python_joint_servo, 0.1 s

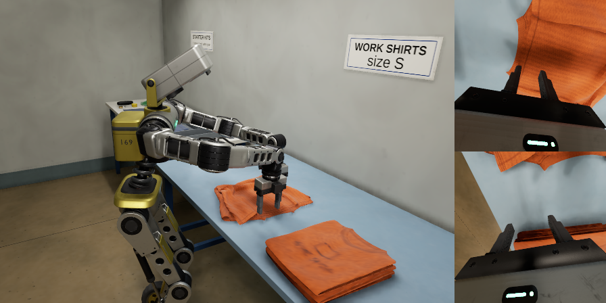R joints 98 49 -109 97 -86 77 -71, 463 -241 119, -1 0 -100, 88 47 -1, 70. L joints 74 -4 -75 54 69 -91 83, 520 -51 97, 1 -5 -100, -47 88 -5, 36. Torso joints 418. Base. Camera 242 -1301 724, 6 94 -34, 100 -5 2
right.servo_j([1.710, 0.851, -1.902, 1.700, -1.503, 1.340, -1.240])
right.gripper.move(0.070)
left.servo_j([1.298, -0.065, -1.306, 0.937, 1.205, -1.584, 1.447])
left.gripper.move(0.036)
torso.move(0.418)
base.move(0.000, 0.000, 0.000)

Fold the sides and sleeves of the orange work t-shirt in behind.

left.servo_j([1.287, -0.078, -1.310, 0.911, 1.196, -1.568, 1.437])
